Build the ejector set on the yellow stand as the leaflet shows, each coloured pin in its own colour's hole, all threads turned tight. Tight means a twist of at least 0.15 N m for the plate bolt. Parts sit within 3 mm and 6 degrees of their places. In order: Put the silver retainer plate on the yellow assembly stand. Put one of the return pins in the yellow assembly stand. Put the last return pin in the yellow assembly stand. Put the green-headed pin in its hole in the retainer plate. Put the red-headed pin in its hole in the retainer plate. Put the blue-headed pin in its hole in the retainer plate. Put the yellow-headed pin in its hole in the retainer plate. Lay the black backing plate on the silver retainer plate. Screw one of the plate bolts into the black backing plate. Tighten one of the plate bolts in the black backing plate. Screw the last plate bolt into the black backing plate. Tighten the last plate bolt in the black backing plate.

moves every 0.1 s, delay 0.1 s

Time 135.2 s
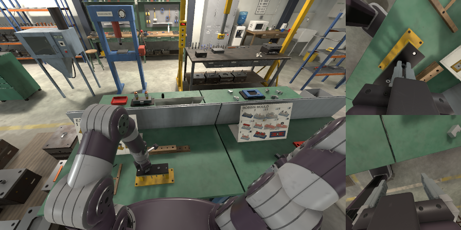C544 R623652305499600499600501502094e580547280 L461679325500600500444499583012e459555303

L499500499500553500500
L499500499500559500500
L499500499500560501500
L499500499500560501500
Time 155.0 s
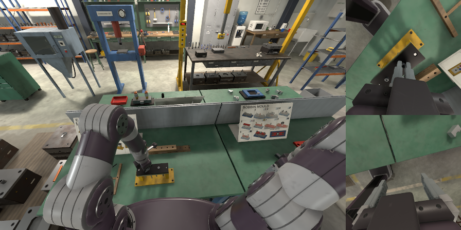C544 R623651305499600499600501502094e580546280 L461678324500600500436500577011e458554302

L499499499501535500500
L499500499501552500500
L499500499500557500500
L499500499500558501500
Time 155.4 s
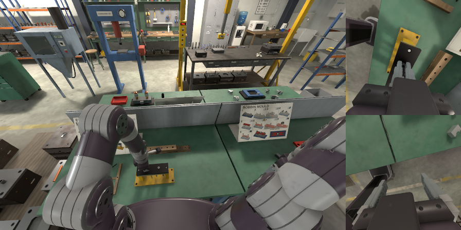C544 R623651305499600499600501502094e580546280 L461678325500600500484500599011e458554302

L499500499500557501500
L499500499500558500500
L499500499500558500500
L499500499500558501500
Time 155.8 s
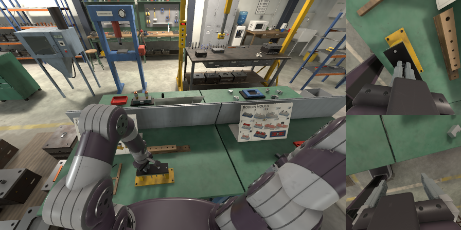C544 R623651305499600499600501502094e580546280 L461678324500600500564500577011e458555302

L499500499500558501500
L499500499500559500500
L499500499500558500500
L499500499500558501500
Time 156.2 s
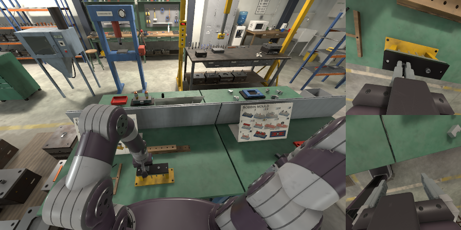C544 R623651305499600499600501502094e580546280 L461678324500600500600500504011e458555302

L499500500500559501500
L499500500500559500500
L499500499501558500500
L499500499501558500500
